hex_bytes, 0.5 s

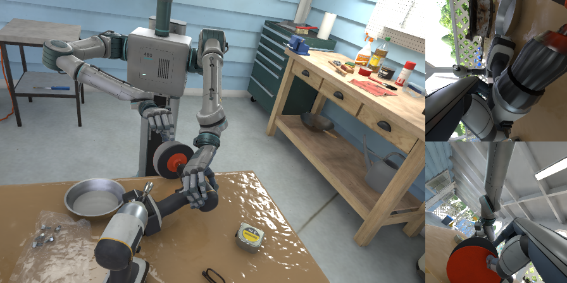R -49 484 754, 42 59 -69, 31 -81 -50, 7, tips 15 29 122, 16 66 122, 6 37 86, -9 31 79, -18 33 70. L 71 520 552, 46 73 -51, 72 4 70, 57, tips 15 -11 123, 22 -84 123, 5 -82 123, -11 -80 120, -28 -78 107. Camera 1407, 9 53 85, 98 -18 0

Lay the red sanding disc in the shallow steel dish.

7F477784E9EB7FB7F8ECA8008008008008008008008008008008008008008008008008008008008008008C28008008007F07F8802800800800800800800800800800
